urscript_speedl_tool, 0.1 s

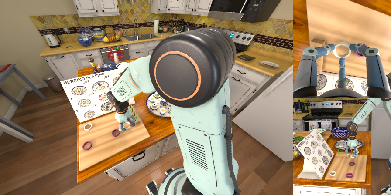R -127 552 323, 0 100 0, -98 1 -21, 43, tips 0 -30 146, 26 15 146, -25 14 146. Base. Camera 616, 0 70 72, 100 0 0

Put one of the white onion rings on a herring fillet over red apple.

speedl(in_tool([-0.065, -0.127, -0.161, 0.00, 0.00, 0.00]), a=5)
rq_move(204)
set_thumb([0.000, 0.000, 0.000])
set_index([0.000, 0.000, 0.000])
set_middle([0.000, 0.000, 0.000])
set_base([0.000, 0.000, 0.00])
